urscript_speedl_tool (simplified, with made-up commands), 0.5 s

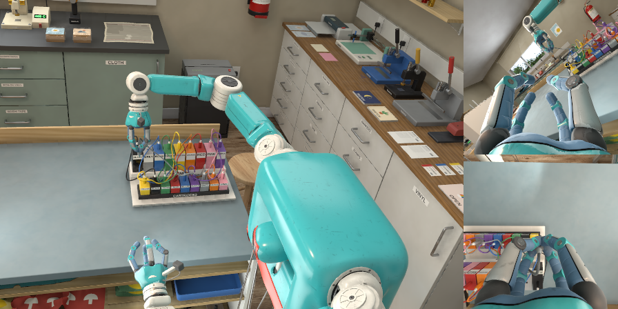R -197 876 1259, 8 94 -33, -85 24 47, 2, tips 0 -6 122, 5 0 122, 0 10 123, -14 0 123. L -119 939 898, -30 -26 92, 95 0 31, 30, tips 0 22 123, 22 0 123, 0 -22 123, -22 0 123. Base. Camera 1123, 7 56 82, 99 -12 0

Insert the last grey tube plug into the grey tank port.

right: speedl(in_tool([-0.150, 0.093, -0.044, -0.25, -0.26, 0.00]), a=5)
right: rq_move(255)
right: set_thumb([0.000, 0.000, 0.000])
right: set_index([0.002, 0.000, 0.002])
right: set_middle([0.000, 0.000, -0.002])
right: set_ring([0.000, 0.000, 0.000])
left: speedl(in_tool([0.000, 0.000, 0.000, 0.00, 0.00, 0.00]), a=5)
left: rq_move(195)
left: set_thumb([0.000, 0.000, 0.000])
left: set_index([0.000, 0.000, 0.000])
left: set_middle([0.000, 0.000, 0.000])
left: set_ring([0.000, 0.000, 0.000])
set_base([0.000, 0.000, 0.000])
